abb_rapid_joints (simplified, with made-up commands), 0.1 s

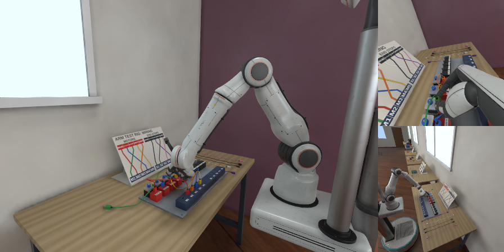R joints -31 27 120 126 -66 42, 625 86 105, 72 -5 -69, -15 -99 -9, 0, tips 18 51 176, 24 81 178, 9 64 89, -14 61 79, -31 59 72. Torso joints 520. Base. Camera 72 791 533, 52 -83 -19, -85 -53 2
MoveAbsJ [-31.1,26.8,120.4,125.5,-65.6,41.6], v10, fine, tool0;
g_MoveTo 0.2;
Set_thumb [17.6,51.0,176.3];
Set_index [24.2,81.3,178.0];
Set_middle [9.3,63.7,89.0];
Set_ring [-14.2,61.2,79.2];
Set_little [-31.1,59.3,71.6];
Set_torso [520.4];
Set_base [0.0,0.0,0.0];

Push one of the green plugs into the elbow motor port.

MoveAbsJ [-30.9,27.5,121.0,124.8,-65.0,42.5], v80, fine, tool0;
g_MoveTo 0.6;
Set_thumb [22.6,71.3,169.8];
Set_index [26.1,61.8,171.0];
Set_middle [9.3,63.8,89.0];
Set_ring [-14.4,61.5,79.0];
Set_little [-30.6,59.2,72.0];
Set_base [-0.1,0.1,0.0];
